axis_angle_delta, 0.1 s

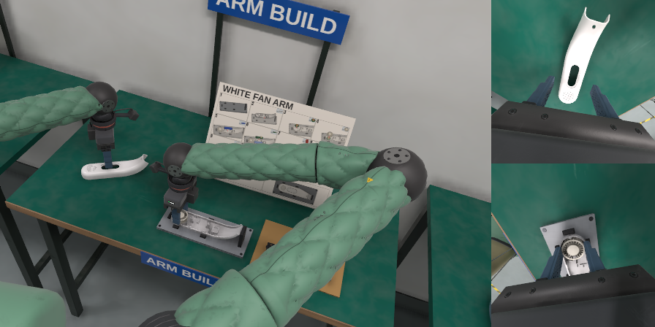R 551 -416 36, -1 -1 -100, 73 -68 -1, 40. L 804 -272 72, 0 0 -100, -99 16 0, 70. Base. Camera -143 -172 964, 61 -38 -69, -41 -90 13

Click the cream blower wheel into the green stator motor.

right position: 0.1 0.0 0.1; rotation: 0.48 -0.87 0.12 0.2; gripper: 3.1
left position: 0.0 0.0 0.1; rotation: -0.45 -0.89 -0.01 0.1
base: 0.0 0.0 0.0
